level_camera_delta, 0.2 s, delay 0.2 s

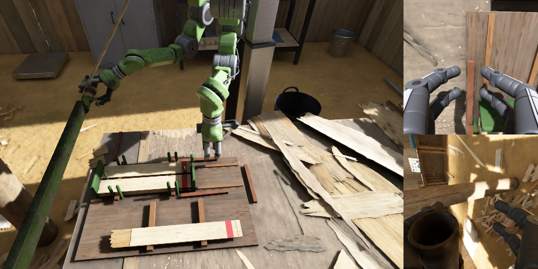R -493 620 901, -82 50 -30, 47 87 17, 73, tips 18 -46 147, 18 42 146, -18 42 146, -18 -45 146. L 30 660 598, 0 100 0, 8 0 -100, 28, tips 18 21 147, 18 -23 146, -18 -22 146, -18 22 147. Base. Camera 1438, 0 69 72, 100 0 0

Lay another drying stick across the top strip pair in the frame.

R500506501500500500499t500501500i500500500m500500500r500502500 L500521500500500500491t500496500i500505500m500505500r500495500 B500500500
